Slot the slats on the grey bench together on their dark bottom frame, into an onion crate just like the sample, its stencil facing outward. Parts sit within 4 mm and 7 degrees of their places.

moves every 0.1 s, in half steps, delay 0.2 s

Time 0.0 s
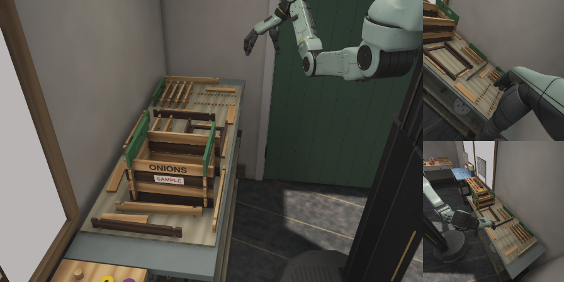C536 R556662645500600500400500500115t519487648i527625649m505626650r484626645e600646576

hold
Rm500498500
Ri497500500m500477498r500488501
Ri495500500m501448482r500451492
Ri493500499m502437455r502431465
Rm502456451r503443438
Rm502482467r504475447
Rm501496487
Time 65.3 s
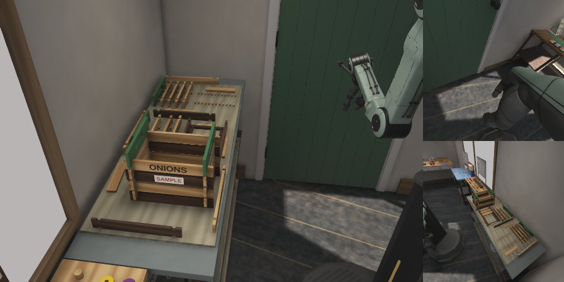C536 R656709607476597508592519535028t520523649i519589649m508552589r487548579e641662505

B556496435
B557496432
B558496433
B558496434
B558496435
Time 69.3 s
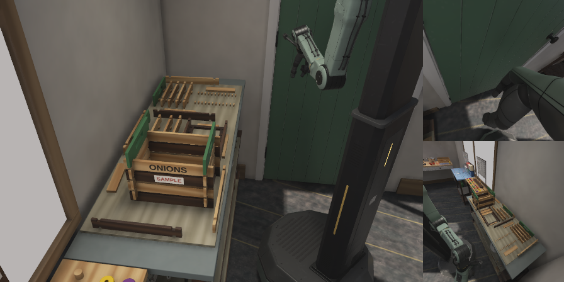C536 R602709686475597501579520557028t520523649i519589649m508552589r487548579e613662581

B506499570
B507499568
B507499567
B506499565
B506499561
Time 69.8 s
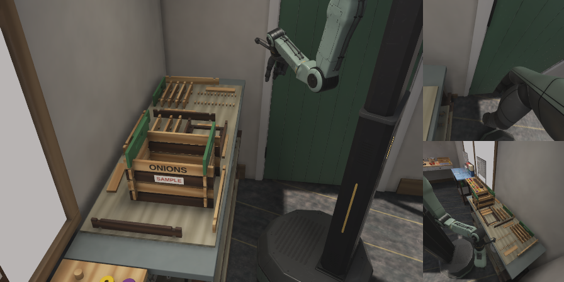C536 R567709675476597495562520576028t520523649i519589649m508552589r487548579e605662577

R502500501 B506498557
B506498554
B505498551
B505498547
B505498542
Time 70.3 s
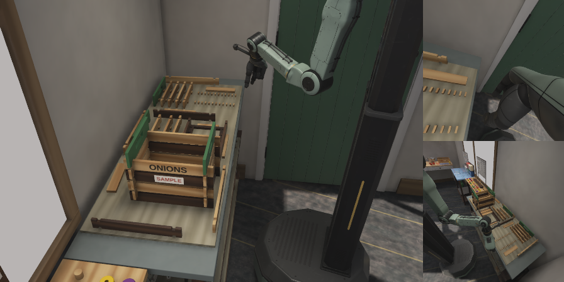C536 R541709660477597490544520587028t520523649i519589649m508552589r487548579e599662572

B504498538
B503498534
R503500500 B503498528
B503498524
B503498519
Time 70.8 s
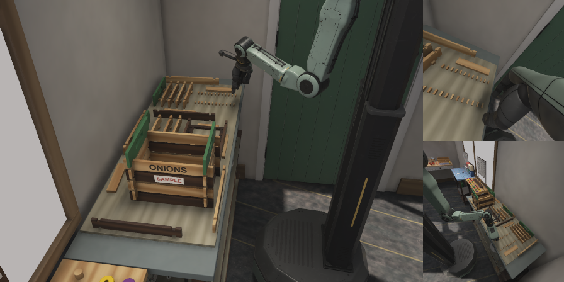C536 R525709647479597487531519593028t520523649i519589649m508552589r487548579e595662569

B502498514
R501500502 B501498509
hold
hold
hold
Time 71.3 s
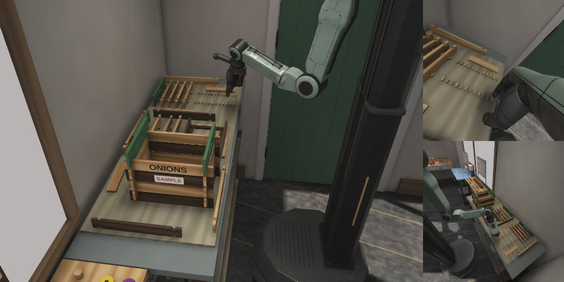C536 R519709641480597485525519595028t520523649i519589649m508552589r487548579e594662567

hold
hold
hold
R496506519 B500500500
R494512543502498499500
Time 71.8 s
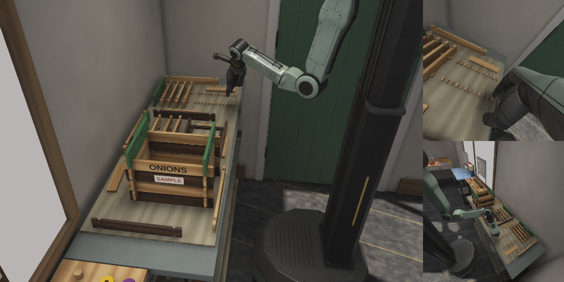C536 R519709641480597485526520595028t520523649i519589649m508552589r487548579e594662567

R488516567506496498500
R485524583511494498500
R482528600512492496500
R480530611515492497500
R480530611517492496500
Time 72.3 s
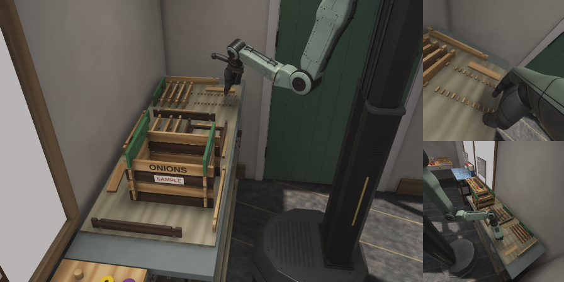C536 R516714658482598489522515596028t520523649i519589649m508552589r487548579e586660577

R481528606517492496500
R484524593513494498500
R487520577512494499500
R490514556
R493508536
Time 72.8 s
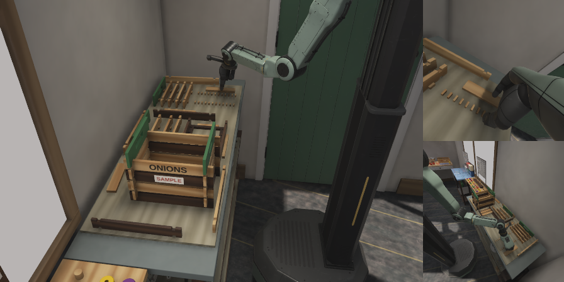C536 R511722687486599499515503599028t520524649i519589649m508552589r487548579e575652594

R498504518504500499500
hold
hold
hold
hold
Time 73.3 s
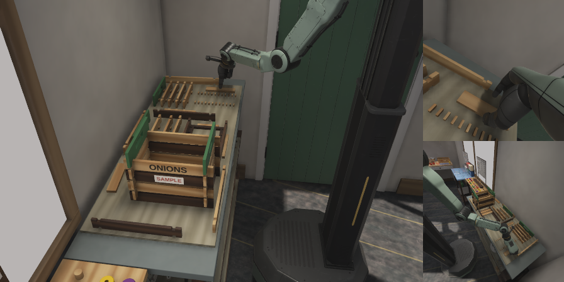C536 R510724694487599502514500599028t520524649i519589649m508552589r487548579e572650597

hold
R498502501
R498506501
R499510503
R499510503
R500510500
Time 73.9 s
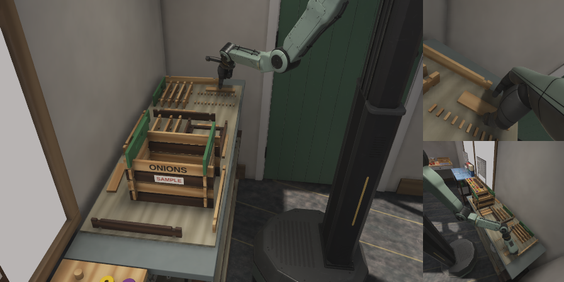C536 R510725694487599502514500599028t520524649i519589649m508552589r487548579e572650598

R500512500
R500512500
R500510500
R500510500
R502512499
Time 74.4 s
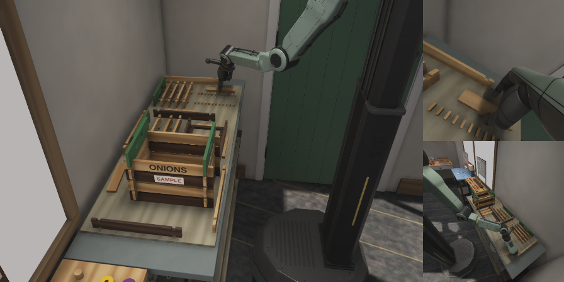C536 R510728694487599502514500599028t520524649i519589649m508552589r487548579e571649599

R502512499
R500510500
R499508498
R497506499
R500506500t500500499
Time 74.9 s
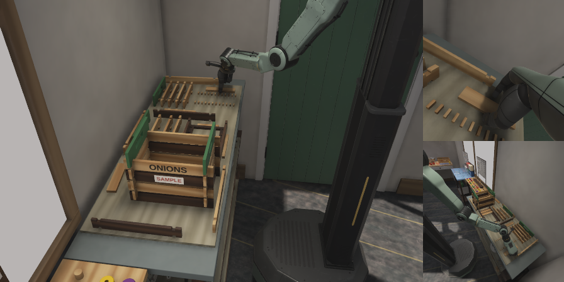C536 R510731694487599502514500599028t519524649i519589649m508552589r487548579e570648600

R500500500
hold
hold
hold
hold
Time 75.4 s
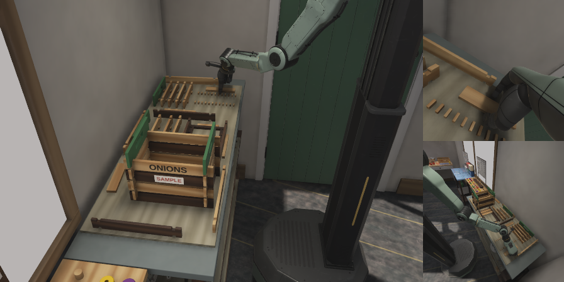C536 R510732694487599502514500599028t519523648i519589649m508552589r487548579e570648600

hold
R500502500
hold
R502502499498500501500
Rt500501501
hold
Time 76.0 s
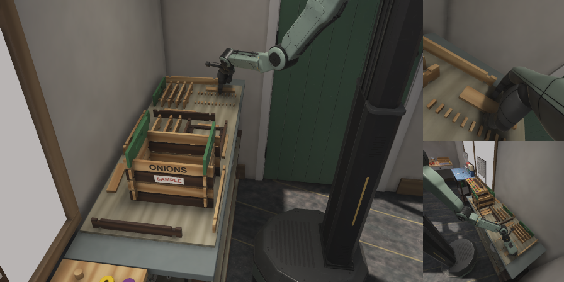C536 R510732694486599502514500599028t519524648i519589649m508552589r487548579e570648600

R500502500t500502500i500498500
Ri500499501
Rt500505500i500496501
Ri500496500
Rt500504500i501494500
Rt500505500i501493500
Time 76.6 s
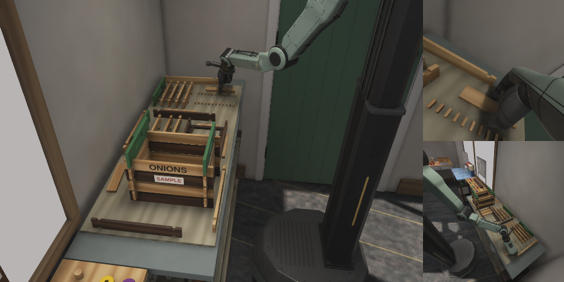C536 R510731694486599502514500599023t520527649i519587650m508552589r487548579e570648600

hold
R499504498500500500500t500505500i501492500
Rt500502499i501494499
Rt500508498i501489497m500500498r500500498
Rt501514496i502484495m500500496r500500496
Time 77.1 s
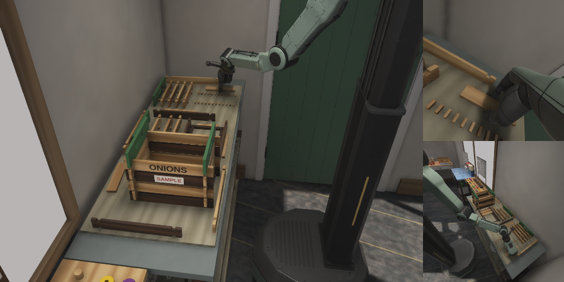C536 R510731694486599502514500599018t520530649i520582651m508552589r487548579e570648600

Rt501517496i502484496
Rt502516496m500500496r500500496
Rm500500496r500500497
Rm500500496r500500497
Rm500500496r500501497
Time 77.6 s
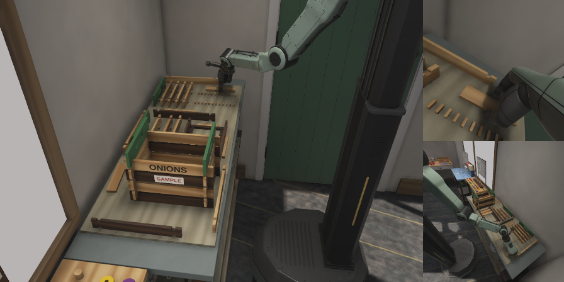C536 R510731694486599502514500599016t519531648i520580650m508552583r487548573e570648600

Rr500497499
Ri502487497r500497499
hold
hold
hold
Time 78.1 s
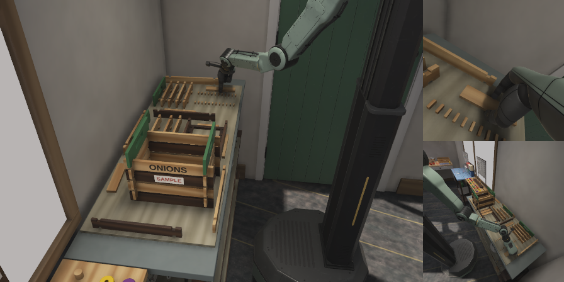C536 R510731694486599502514500599016t519531648i520581650m508552579r487546571e570648600

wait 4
R500502500
hold
hold
R502482499
R499462496
R496454483
R494460460
R489468435
R485478411
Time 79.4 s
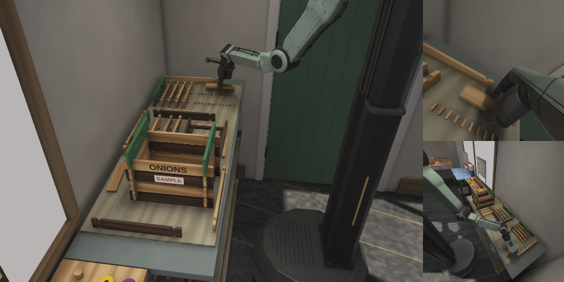C536 R509724691486599502514500599016t520531648i520581650m508552579r487546571e574652594

R481488392
R477492379
R478496377
R479498374497500499500
R479498374492500498500
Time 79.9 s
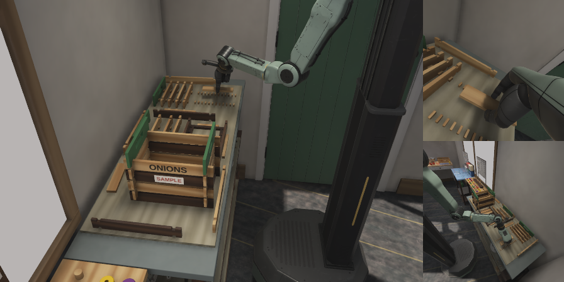C536 R505719664486599502514500599016t520531648i520581650m508552579r487546571e581659577

R478498377487500499500
R479498378484500499500
R477498379484500499500
R478498377484500499500
R477498375486500497500
